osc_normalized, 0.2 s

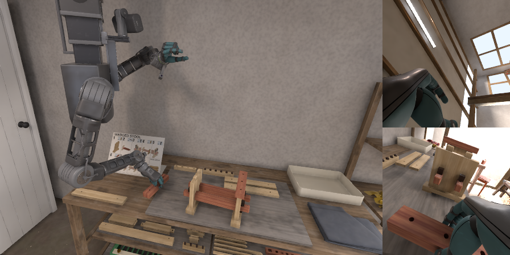R 295 -90 101, 18 18 -97, 71 -70 0, 39, tips 15 19 124, 24 72 125, 7 73 125, -10 43 56. L 391 -264 851, 69 -72 0, 64 61 -47, 22, tips 16 -21 124, 15 -72 125, 7 -43 74, -10 -40 66. Base. Camera 149 -1100 842, 31 89 -34, 95 -32 4

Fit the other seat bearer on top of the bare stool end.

[0.055, -0.029, 0.095, -0.001, 0.002, 0.014, 0.50, 0.000, 0.000, 0.000, 0.000, 0.000, 0.000, 0.000, 0.000, 0.000, 0.000, 0.000, 0.000, 0.000, 0.000, 0.000, 0.000, 0.000, 0.000, 0.55, 0.000, 0.000, 0.000, 0.000, 0.000, 0.000, 0.000, 0.000, 0.000, 0.000, 0.000, 0.000, 0.000, 0.000, 0.000]
